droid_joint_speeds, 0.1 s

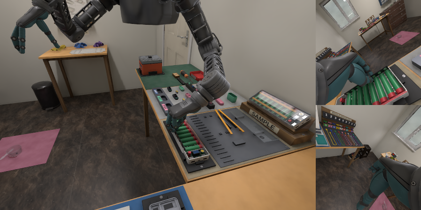R joints 49 18 -50 111 22 -104 54, 529 -36 313, 0 0 -100, 100 0 0, 96, tips 15 -12 123, 21 106 124, 4 106 125, -13 107 122. L joints -35 15 38 110 73 -68 -68, 284 449 40, 10 -8 -99, -85 52 -13, 0, tips 15 -40 124, 24 -55 125, 6 -55 126, -10 -43 56. Torso joints 456. Base. Camera 659 715 431, -61 -58 -53, -69 73 0

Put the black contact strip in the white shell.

[0.00, 0.00, 0.00, 0.00, 0.00, 0.00, 0.00, 0.00, 0.000, 0.000, 0.000, 0.000, 0.000, 0.000, 0.000, 0.000, 0.000, 0.000, 0.000, 0.000, -0.01, 0.00, 0.02, 0.03, 0.01, -0.01, 0.02, 0.91, -0.002, 0.032, 0.002, -0.001, -0.029, 0.000, -0.001, -0.024, 0.001, 0.000, 0.011, 0.020, 0.000, 0.000, 0.000, 0.00]
